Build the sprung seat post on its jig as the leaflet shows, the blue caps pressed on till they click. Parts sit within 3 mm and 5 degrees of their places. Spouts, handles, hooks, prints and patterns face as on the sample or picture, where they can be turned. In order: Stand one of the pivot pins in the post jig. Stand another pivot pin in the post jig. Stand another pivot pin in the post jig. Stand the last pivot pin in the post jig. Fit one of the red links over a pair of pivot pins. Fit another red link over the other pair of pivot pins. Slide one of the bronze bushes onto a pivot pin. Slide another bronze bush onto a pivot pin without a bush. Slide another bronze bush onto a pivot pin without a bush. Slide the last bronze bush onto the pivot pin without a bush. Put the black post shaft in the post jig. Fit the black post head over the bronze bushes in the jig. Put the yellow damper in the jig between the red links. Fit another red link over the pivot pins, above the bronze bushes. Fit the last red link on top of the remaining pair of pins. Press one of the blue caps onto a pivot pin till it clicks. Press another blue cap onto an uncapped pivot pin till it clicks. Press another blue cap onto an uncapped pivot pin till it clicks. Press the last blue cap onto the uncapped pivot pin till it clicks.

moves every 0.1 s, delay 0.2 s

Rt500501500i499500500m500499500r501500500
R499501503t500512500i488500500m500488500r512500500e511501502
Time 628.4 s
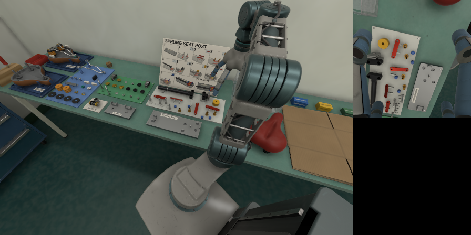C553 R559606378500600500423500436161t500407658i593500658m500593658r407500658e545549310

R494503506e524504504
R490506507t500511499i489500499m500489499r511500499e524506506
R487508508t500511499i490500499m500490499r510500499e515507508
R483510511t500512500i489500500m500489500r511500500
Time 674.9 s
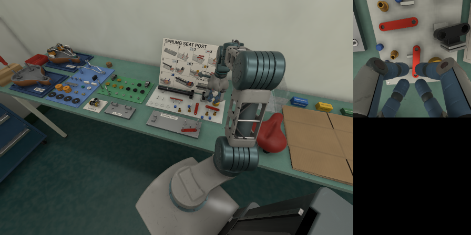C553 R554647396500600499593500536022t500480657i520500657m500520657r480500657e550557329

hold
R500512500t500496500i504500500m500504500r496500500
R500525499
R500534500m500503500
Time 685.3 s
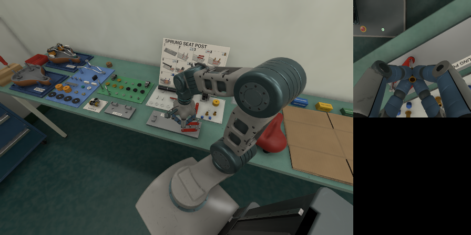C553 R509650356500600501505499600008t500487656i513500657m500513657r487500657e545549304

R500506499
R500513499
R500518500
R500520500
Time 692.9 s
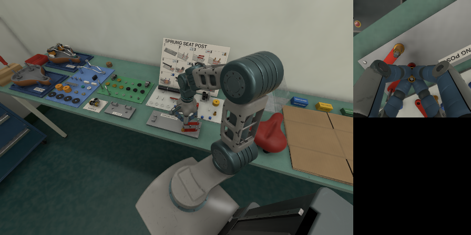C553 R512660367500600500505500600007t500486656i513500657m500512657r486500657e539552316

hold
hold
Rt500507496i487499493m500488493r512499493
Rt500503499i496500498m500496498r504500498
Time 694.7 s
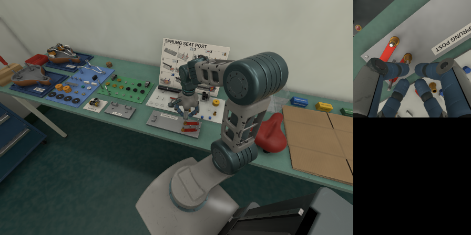C553 R514649371500600500518500598020t500480658i519500657m500519657r480500658e542551313

R511499539500516500500
R510501534500513499500
R508501526501510499500
R504500514501506500500
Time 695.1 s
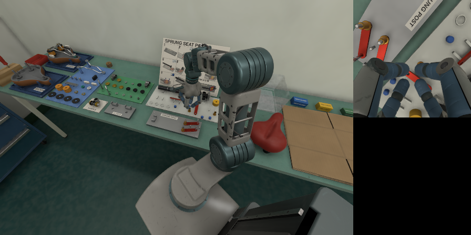C553 R518647387500600499540501592020t500480658i519500657m500519657r480500658e539553323

hold
hold
hold
R500512500
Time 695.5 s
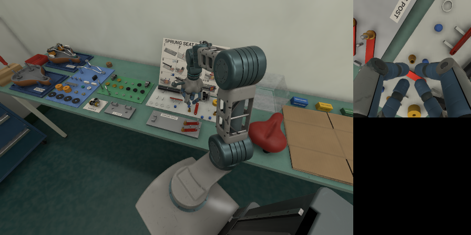C553 R520647392500600500547500588021t500480658i519500657m500519657r480500658e539554329

R500525500
R500533500e498509512
R500534500e499512512
R501527500e498507510
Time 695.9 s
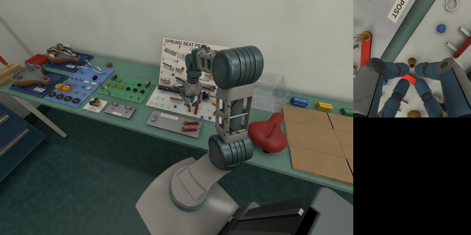C553 R520656392500600500547500589021t500480658i519500657m500519657r480500658e538556332

R500518500e498504507
R499509500
hold
hold
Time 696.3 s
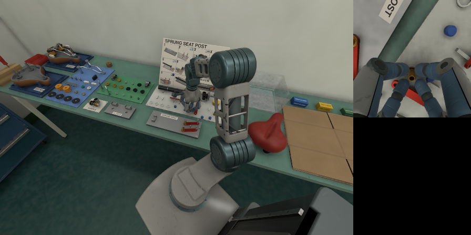C553 R520665392500600500547500589021t500480658i519500657m500519657r480500658e537559335

hold
Rt500505500i496500500m500496500r506500500
hold
Rt500505500i496500501m500496501r506500500
Rt500505499i496500500m500496500r506500499
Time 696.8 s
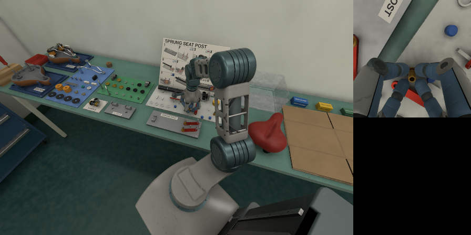C553 R520665392500600500547500588019t500481658i519500657m500519657r481500658e537559335

Rt500505500i495500500m500495500r506500500
Rt500502499i496500498m500496498r504500498
Rt500506496i490500494m500490494r510500494
Rt500510493i483500490m500483490r517500489
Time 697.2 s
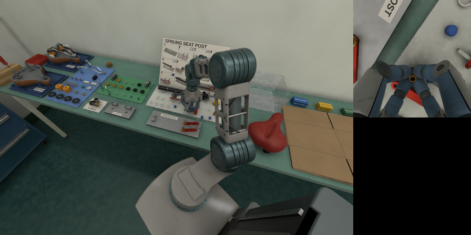C553 R520665392500600500547500588010t500486658i515500658m500515658r487500659e537559335

R500494499500498500500t500512493i481500489m500482489r519500488
R501482497500495500500i482500490m500483490r518500490
R502472489500492500500r517500490
R504467476500489500500
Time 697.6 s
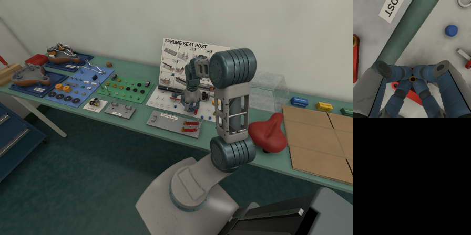C553 R520663392500600500545500589008t500487656i514500657m500514657r488500657e538558333

R506472464500486500500
R508483455500486500500
R509492451499486500500
R509497450499486500500
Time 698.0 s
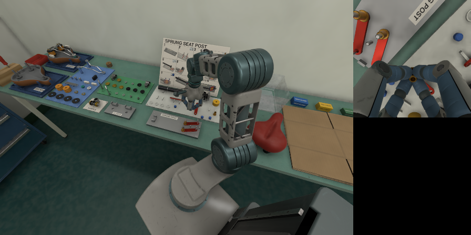C553 R522652383500600501531499595008t500487656i514500657m500514657r488500657e541553322

R508500455499487500500
R507501463499489500500
R505500475499493500500
R502500489
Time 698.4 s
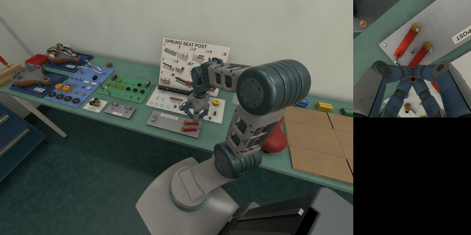C553 R526650361500600501509499600008t500487656i514500657m500514657r488500657e549549300

hold
hold
hold
R501505499
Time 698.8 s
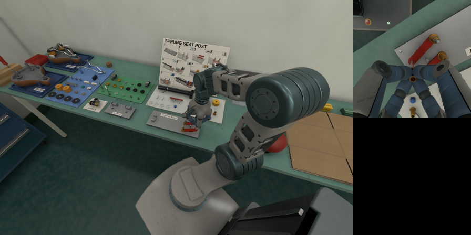C553 R526650356500600500505500600008t500487656i514500657m500514657r488500657e550549297

R501512499
R501517500
R500520500
R500521500t500510495i481500489m501483490
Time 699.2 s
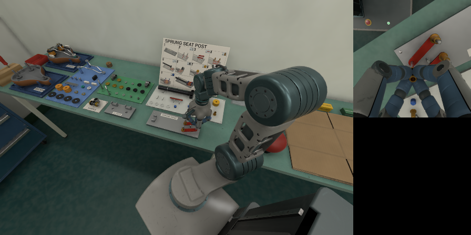C553 R527653356500600500505500600008t500487656i514500657m500514657r488500657e549549300

R500519500
R500511500
hold
hold
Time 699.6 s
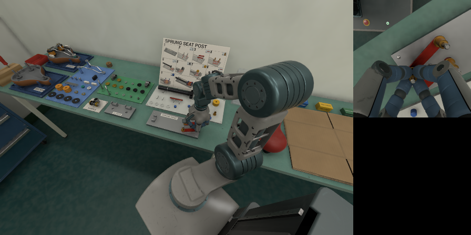C553 R527662356500600500505500600008t500487657i514500657m500514657r488500657e547550305

hold
Rt500508496i486500492m501487493r513500493
Rt500503499i495500498m500496498r504500498
Rt500499500i501500500m500501500r499500500
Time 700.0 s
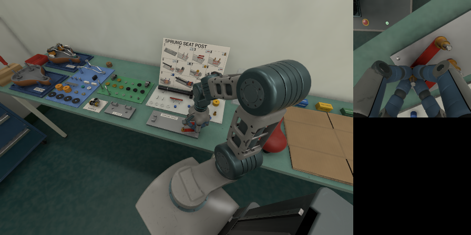C553 R527662356500600500505500600008t500487657i514500657m500514657r488500657e547550305

Rt500497500i503500500m500503500r497500500
Rt500495500i505500500m500504500r496500500
hold
Ri502500500r496500500
Ri501500500r496500500
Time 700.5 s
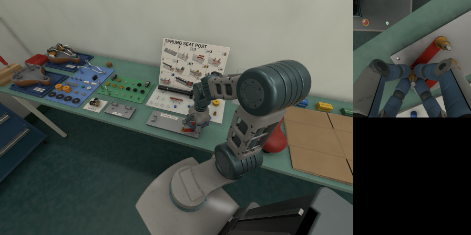C553 R527662356500600500505500600016t500483657i518500657m500517657r484500657e547550305

R500498500t500499500m500501500
R500489500500498499500m500501500
R502478502500495500500
R508470509500491500500
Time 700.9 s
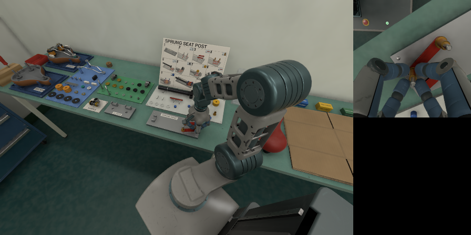C553 R527660356500600500504500600020t500481657i520500658m500519657r480500658e547550303

R517468516500488500500
R526477525500486500500
R532490531500486500500
R535498534500486499500
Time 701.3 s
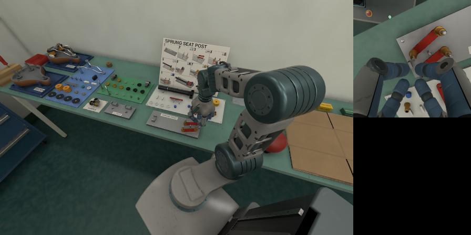C553 R532649361500600500490500600020t500481657i520500658m500519657r480500658e549549299

R536500534500485499500e505507526
R536500533500485499500
R535501532500486500500
R528501528501488500500
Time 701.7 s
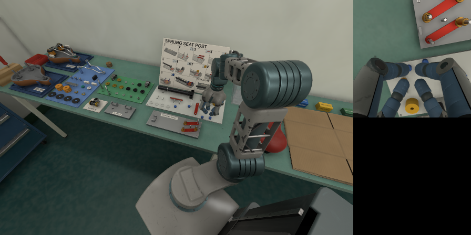C553 R548647377500600499467501594020t500481657i520500658m500519657r480500658e551552312

R521500521501491499500
R512499511
hold
hold
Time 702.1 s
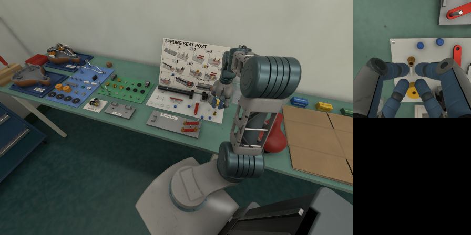C553 R558647385500600500455500589020t500481657i520500658m500519657r480500658e553554319

hold
R500501500500500500500
R500502500
R500512500
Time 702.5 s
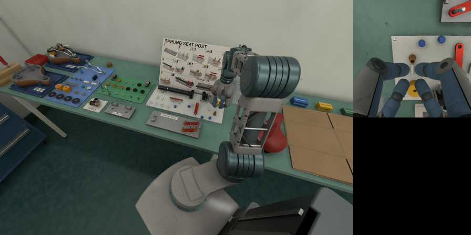C553 R558647386500600500455500589020t500481657i520500658m500519657r480500658e553554319

R499524500
R499532500
R499534499
R500528500
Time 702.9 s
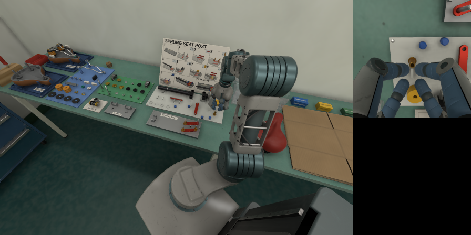C553 R558654386500600500455500589020t500481657i520500658m500520657r480500658e553555321

R500518500
R500508500
hold
hold
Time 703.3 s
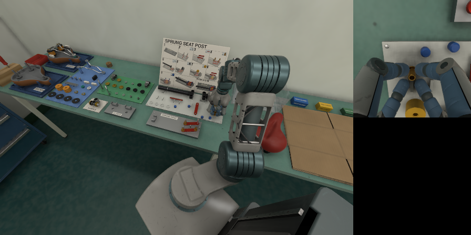C553 R558665386500600500455500589020t500481657i520500658m500520657r480500658e553558327

hold
Rt500504500i495500500m500495500r505500500
hold
Rt500504500i495500500r505500500
Rt500504500i495500500m500495500r505500500
Rt500505500i495500500m500495500r505500500
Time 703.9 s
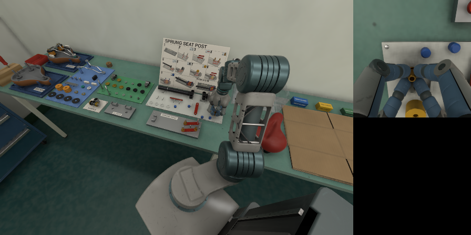C553 R558665385500600500455500589013t500484657i516500658m500516657r484500658e553558327

Rt500501500i498500499m500499499r502500499
Rt500504497i491500495m500492495r508500495
R500501500t500509494i485500491m500485491r515500491
Rt500511493i481500489m500482489r518500489
Rm500483490
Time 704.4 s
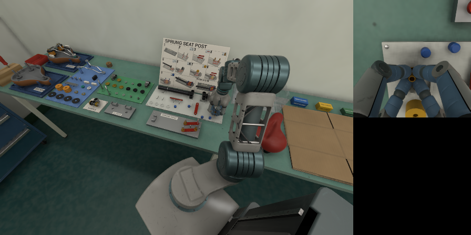C553 R558665385500600500455500589009t500486657i514500658m500514657r486500657e553558327

R499494499500502500500i483500490
R498483498500505500500t500510495
R492473495500508500500
R483468489500511500500
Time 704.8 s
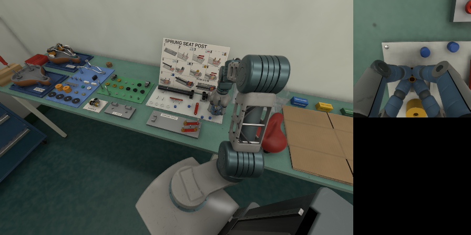C553 R557662385500600500458500591008t500487656i513500657m500513657r487500657e553557325

R473472483500514500500
R466481478500515500500
R462491475500514500500
R460497473499514500500
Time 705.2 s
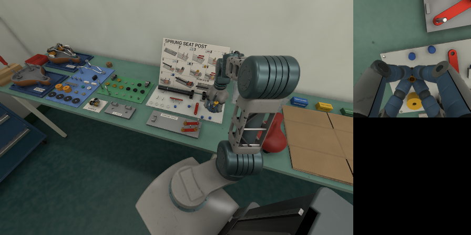C553 R547651379501600501476500597008t500486656i513500657m500513657r487500657e549552314

R463499476499513501500
R471500481500510501500
R481500487500506501500
R491500494
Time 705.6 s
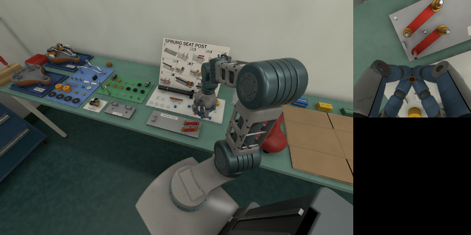C553 R534650369501600500492500600008t500486656i513500657m500513657r487500657e547550308

R498500499499501500500
hold
hold
R501502501
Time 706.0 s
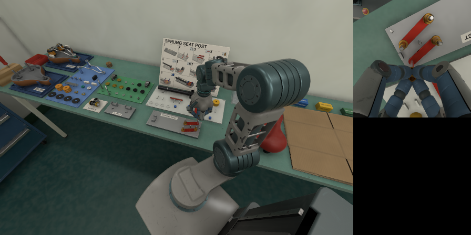C553 R530650367501600500497500600008t500486656i513500657m500513657r487500657e547550306

R501504502i482500489r516500491
R501506501
R500509500
R500515500
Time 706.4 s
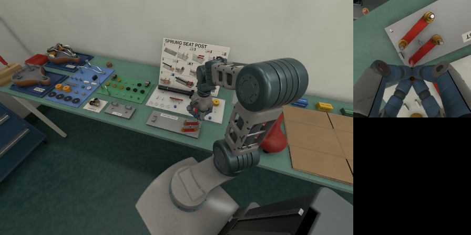C553 R530651367500600500497500600008t500486656i513500657m500513657r487500657e547550307

R500519500e500505509
R500520500
R500518499
R500512501
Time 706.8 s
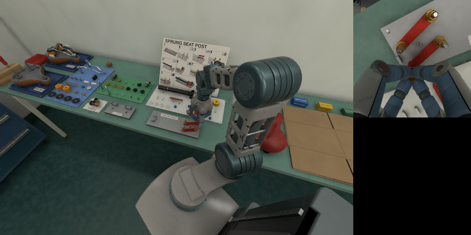C553 R530659367501600500497500600008t500486656i513500657m500513657r487500657e546552312

hold
hold
hold
R501502500500500500500
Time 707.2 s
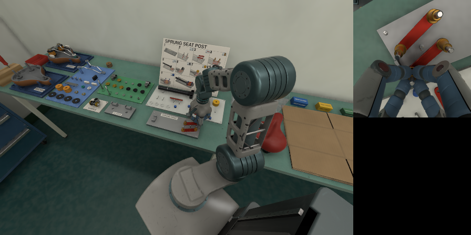C553 R530661368500600500496500600008t500486656i513500657m500513656r487500657e546552313

R501501500
R501497500
R501492500
R500484500
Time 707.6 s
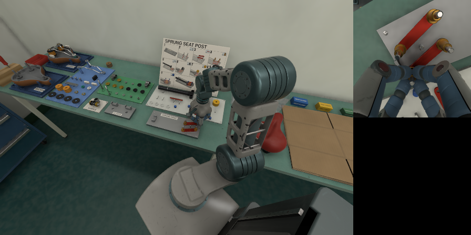C553 R530661367500600500496500600008t500486656i513500657m500513656r487500657e546552313

R500478500
R500477500
R500480500
R500488500
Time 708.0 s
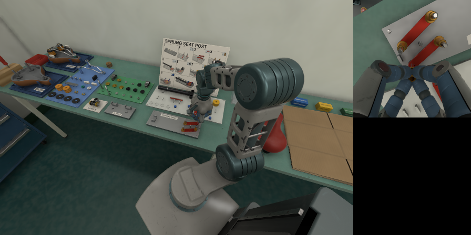C553 R530654367500600500496500600008t500486656i513500657m500513656r487500657e547551309

hold
hold
hold
R499506500
R499512500
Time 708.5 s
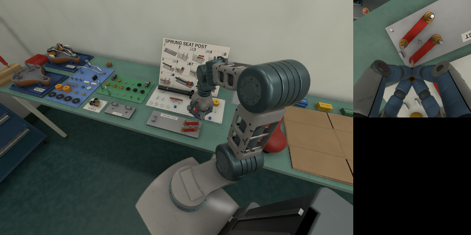C553 R530650367500600500496500600008t500486656i513500657m500513656r487500657e547550306

R500517500
R500519500
R500521500
R500519500
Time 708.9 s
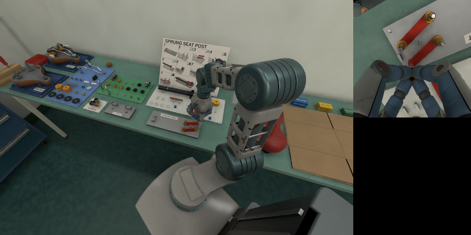C553 R530654367500600500496500600008t500486656i513500657m500513656r487500657e547551309

R500511500
R500503500
hold
hold
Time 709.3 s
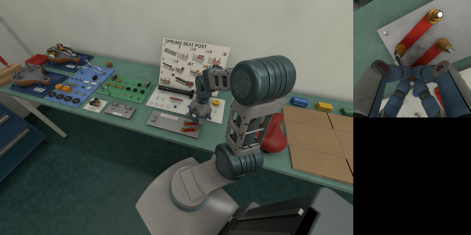C553 R530661367500600500496500600008t500486656i513500657m500513656r487500657e545552313

hold
hold
hold
hold
